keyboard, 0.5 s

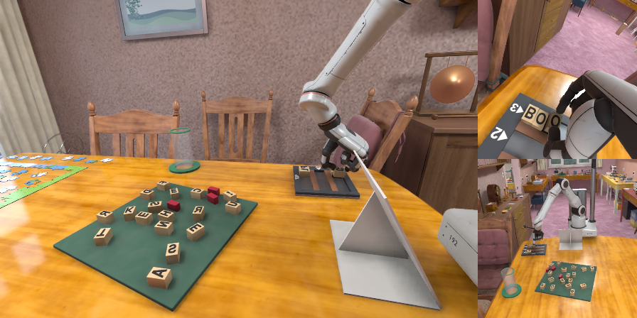R 340 337 746, -6 97 22, 98 10 -18, 16, tips 24 40 155, 26 91 157, 9 64 89, -14 61 79, -31 59 72. Base. Camera 376, -1 35 94, 100 4 0

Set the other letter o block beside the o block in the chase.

> a1 f6 w1 e1 x15 index -1 1 1
